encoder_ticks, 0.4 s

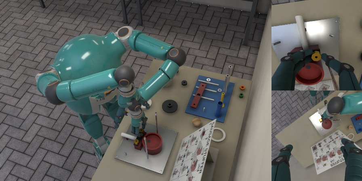R joints 134 40 -83 58 119 -109 -39, 501 -66 451, 0 0 -100, 0 100 0, 126, tips 0 -75 146, 12 74 147, -12 74 147. L joints 106 40 -95 112 -91 72 -157, 381 39 79, 4 6 -100, -33 94 4, 22, tips 0 20 145, 12 -19 146, -12 -20 147. Torso joints 465. Base. Camera 1136 -407 1463, -55 33 -77, 60 79 -10
3575,2507,1108,2712,3404,806,1604,126,0,-75,146,12,74,147,-12,74,147,3253,2502,967,3326,1013,2867,266,22,0,20,145,12,-19,146,-12,-20,147,465,0,0,2048

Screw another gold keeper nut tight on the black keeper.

3571,2507,1108,2711,3403,807,1603,126,0,-75,146,12,74,147,-12,74,147,3248,2498,968,3326,1006,2869,884,25,0,21,146,12,-20,147,-12,-20,147,466,0,0,2048
